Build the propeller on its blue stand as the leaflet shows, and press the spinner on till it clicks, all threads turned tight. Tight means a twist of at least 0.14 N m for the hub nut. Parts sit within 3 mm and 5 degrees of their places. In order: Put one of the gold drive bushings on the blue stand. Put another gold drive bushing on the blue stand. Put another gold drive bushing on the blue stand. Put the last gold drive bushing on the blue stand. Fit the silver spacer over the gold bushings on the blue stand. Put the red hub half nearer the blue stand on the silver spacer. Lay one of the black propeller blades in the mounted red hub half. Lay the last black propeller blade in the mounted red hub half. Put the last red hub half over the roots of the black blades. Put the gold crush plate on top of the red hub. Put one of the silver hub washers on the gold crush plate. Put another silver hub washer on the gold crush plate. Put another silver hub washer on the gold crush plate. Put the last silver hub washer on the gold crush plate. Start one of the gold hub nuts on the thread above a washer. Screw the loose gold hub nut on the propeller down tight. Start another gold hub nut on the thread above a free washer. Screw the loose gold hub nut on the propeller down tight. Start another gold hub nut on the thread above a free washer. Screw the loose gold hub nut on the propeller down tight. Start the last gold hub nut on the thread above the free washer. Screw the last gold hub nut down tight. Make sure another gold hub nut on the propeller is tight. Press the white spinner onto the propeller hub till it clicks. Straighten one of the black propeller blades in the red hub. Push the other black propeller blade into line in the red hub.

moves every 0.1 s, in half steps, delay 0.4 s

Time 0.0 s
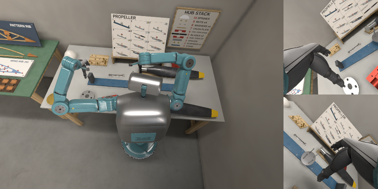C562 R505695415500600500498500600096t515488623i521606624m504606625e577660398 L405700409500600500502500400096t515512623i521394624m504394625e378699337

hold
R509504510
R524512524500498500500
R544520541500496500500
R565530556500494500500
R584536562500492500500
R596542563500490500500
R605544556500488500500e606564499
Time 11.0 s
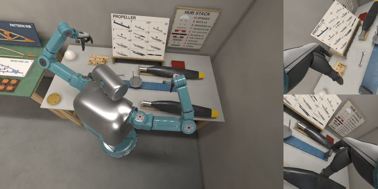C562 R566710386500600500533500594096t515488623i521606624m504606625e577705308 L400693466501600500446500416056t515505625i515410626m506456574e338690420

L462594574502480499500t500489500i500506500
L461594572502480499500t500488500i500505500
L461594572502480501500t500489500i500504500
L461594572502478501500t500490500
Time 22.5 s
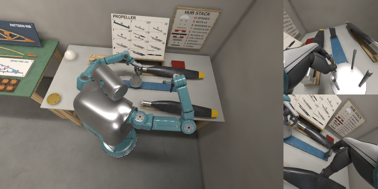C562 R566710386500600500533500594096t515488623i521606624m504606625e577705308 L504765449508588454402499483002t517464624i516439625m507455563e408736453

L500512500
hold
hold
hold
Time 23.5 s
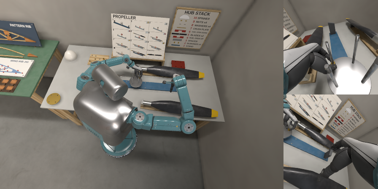C562 R566710386500600500533500594096t515488623i521606624m504606625e577705308 L504775449508589454402499482002t517464624i516439625m507455563e407741451

Lt499508500i499494500m500501504
Lm500502507
Lt499506500m500501509
hold
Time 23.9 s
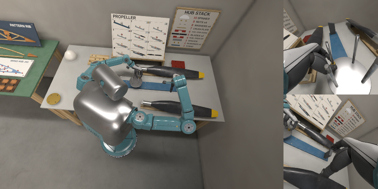C562 R566710386500600500533500594096t515488623i521606624m504606625e577705308 L504775449508589454402499482005t517466624i516437625m507455563e407741451

Lm500499504
hold
Lm499500502
hold
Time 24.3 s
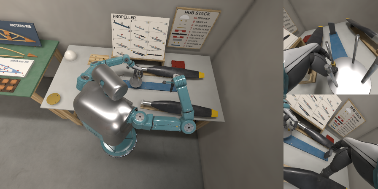C562 R566710386500600500533500594096t515488623i521606624m504606625e577705308 L504775449508589454402499482014t516473624i516432625m507457568e407741451

hold
L498482509
L496460520
L495440531
L493432538
L488438537
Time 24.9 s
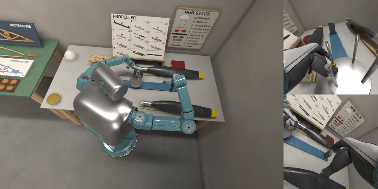C562 R566710386500600500533500594096t515488623i521606624m504606625e577705308 L504775449508589454402499482016t516475624i516431625m506457574e407741451

L479448535502498499500
L457456544504494501500
L431460556507494502500
L413466566509492502500e431472506
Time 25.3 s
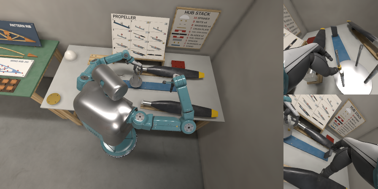C562 R566710386500600500533500594096t515488623i521606624m504606625e577705308 L503764455508589454402499482016t516475624i516431625m506457574e408735454

L404470569509488502500e423470502
L397472569511486503500
L396478569512486505500
L397482569512486505500
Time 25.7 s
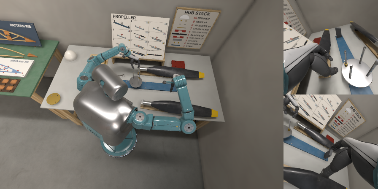C562 R566710386500600500533500594096t515488623i521606624m504606625e577705308 L494754465509590457402499479016t516475624i516431625m506457574e402730456

L397486569514486506500
L395490567514484506500
L393494568514482506500
L395500567515482508500
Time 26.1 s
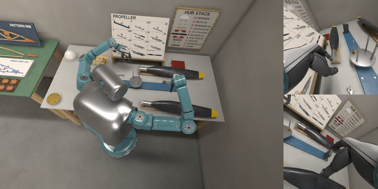C562 R566710386500600500533500594096t515488623i521606624m504606625e577705307 L472748480511593466405500470016t516475624i516431625m506457574e385724455

L395506567515484508500
L397514567513484509500e461484482
L397522567513484509500e466484483
L401534566513484509500
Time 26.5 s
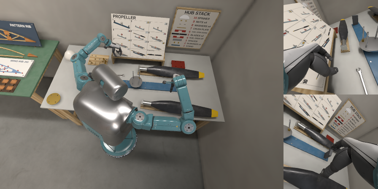C562 R566710386500600500533500594096t515488623i521606624m504606625e577705307 L449745496511597477409500458016t516475624i516431625m506457574e372720452

L405550560513486509500
L418572552511486507500
L430588546511488507500
L451596532508490506500
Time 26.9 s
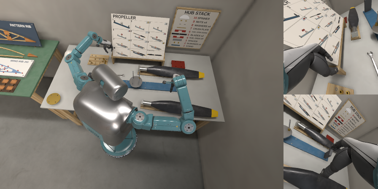C562 R566710386500600500533500594096t515488623i521606624m504606625e577705308 L427748510507599488415500448016t516475624i516431625m506457574e363717448

L470596519506492507500
L486578510506494505500
L495554504
L498528501
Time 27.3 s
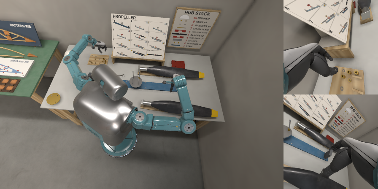C562 R566710386500600500533500594096t515488623i521606624m504606625e577705308 L408763522503600496421500439016t516475624i516431625m506457574e360719445

hold
L502500499
hold
hold
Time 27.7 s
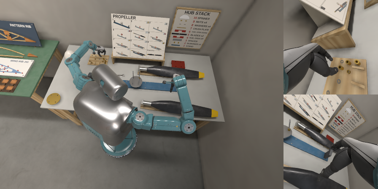C562 R566710386500600500533500594096t515488623i521606624m504606625e577705308 L404780525500600500423500436016t516475624i516431625m506457574e361725445

hold
L499514498
L499530496500498500500
L499538498
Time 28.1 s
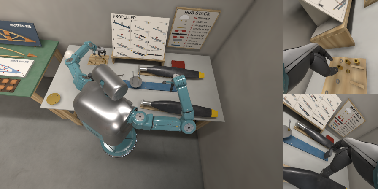C562 R566710386500600500533500594096t515488623i521606624m504606625e577705308 L404781525500600500423500436016t516475624i516431625m506457574e362725445

L500536500
L500530500
L500520500
L500510500
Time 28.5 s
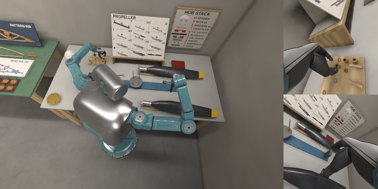C562 R566710386500600500533500594096t515488623i521606624m504606625e577705308 L404785525500600500424500435016t516475624i516431625m506457574e362726444

L500504500
hold
hold
Lt499498500
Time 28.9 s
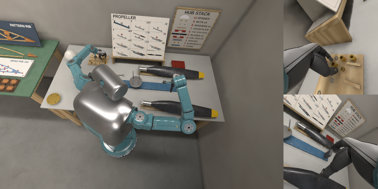C562 R566710386500600500533500594096t515488623i521606624m504606625e577705308 L404790525500600500424500435016t516475624i516431625m506457574e363729444

Lt499496500i499503500
hold
Lt500496500
Lt500497500i500503500
Lt500497500i500504500
Lt500497500
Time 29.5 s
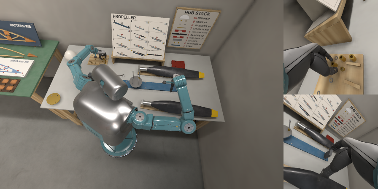C562 R566710386500600500533500594096t515488623i521606624m504606625e577705308 L404791525500600500424500435013t515473624i515432625m506457574e363729444

Lt500497500i500504500
Lt500497500i500504500
Lt500497500i500504500
Lt500501500i500499500
Lt501496499i501504499m500500499
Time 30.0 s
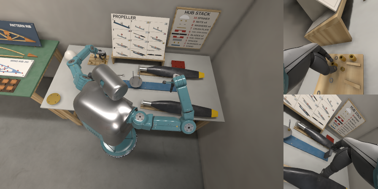C562 R566710386500600500533500594096t515488623i521606624m504606625e577705308 L404791525500600500424500435008t515469624i515435625m506457574e363729444

Lt501491497i502509497m500500497
Lt501488496i502512496
Lm500500497
Lt501489497i501511497m500500497
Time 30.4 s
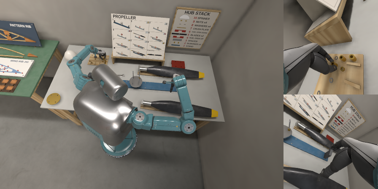C562 R566710386500600500533500594096t515488623i521606624m504606625e577705308 L404791525500600500424500435005t515467624i515438625m506457574e363729444

Lm500500497
Lt502489497m500500497
Lm501500497
L500496500
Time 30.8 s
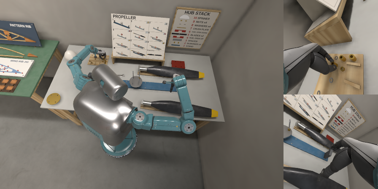C562 R566710386500600500533500594096t515488623i521606624m504606625e577705308 L404791525500600500424500435002t515465623i516440625m506456571e363729444

L500480500m500500497
L500458500
L503438497500502500500m500500497e483466499
L508422491500504500500
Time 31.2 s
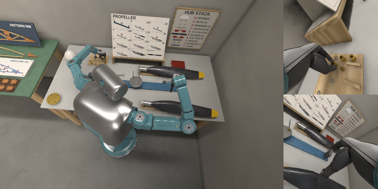C562 R566710386500600500533500594096t515488623i521606624m504606625e577705308 L404791525500600500424500435002t515465624i516440625m506456567e363729444

L523408479500508500500
L542402464500510500500m500499499
L558408449500512500500
L571422437500514500500
